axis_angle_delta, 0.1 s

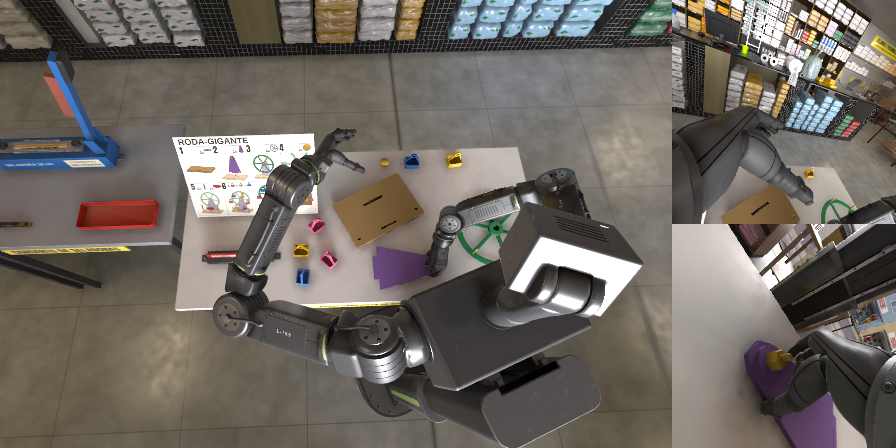R 246 -127 11, 8 24 -97, -95 32 0, 42, tips 12 2 105, 12 76 105, 5 37 57, -8 34 51, -17 33 46. L 479 79 505, -17 -87 -47, -98 19 0, 81, tips 13 10 103, 18 -89 104, 3 -89 105, -11 -90 102, -24 -88 86. Base. Camera 78 299 1228, 33 -14 -93, -38 -93 1

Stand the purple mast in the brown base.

right position: 0.0 0.0 -0.1; rotation: -0.53 -0.70 -0.48 0.1; gripper: 2.8; thumb: 0.2 2.6 -0.2; index: 0.3 -2.7 -0.2; middle: 0.0 0.0 -0.2; ring: -0.1 0.0 -0.2; little: 0.0 0.0 -0.2
left position: 0.0 0.0 0.0
base: 0.0 0.0 0.0
